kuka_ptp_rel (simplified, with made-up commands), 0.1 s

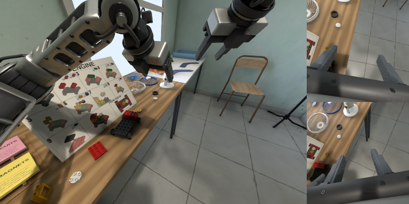R joints 119 39 -82 101 -94 87 52, 503 -124 1066, 63 13 -77, 21 -98 0, 56. L joints 95 27 -60 110 -109 96 54, 471 37 1006, 59 -26 -77, -40 -92 0, 88. Torso joints 242. Base. Camera 128 10 1133, 82 9 -57, 11 -99 0

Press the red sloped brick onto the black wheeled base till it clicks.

SET_base({forward 0.0, left 0.0, turn_left 2.02})
